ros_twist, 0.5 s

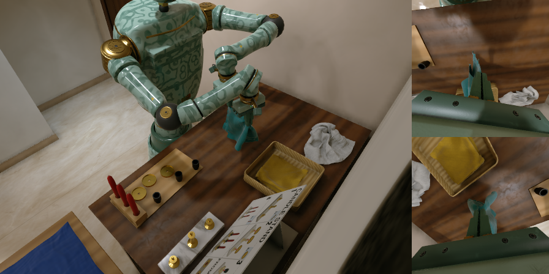R 510 -3 212, 3 11 -99, -36 -93 -11, 2. L 383 40 214, 9 7 -99, 34 94 10, 1. Base. Camera 897 -651 897, -48 50 -72, 74 67 -2

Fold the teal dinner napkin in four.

right_twist: {linear: {x: 0.032, y: -0.046, z: 0.051}, angular: {x: 0.15, y: -0.09, z: -0.66}}
right_gripper: {position: 0.002}
left_twist: {linear: {x: 0.077, y: 0.036, z: 0.051}, angular: {x: 0.18, y: -0.08, z: -0.67}}
left_gripper: {position: 0.000}
cmd_vel: {linear: {x: 0.000, y: 0.000}, angular: {z: 0.000}}
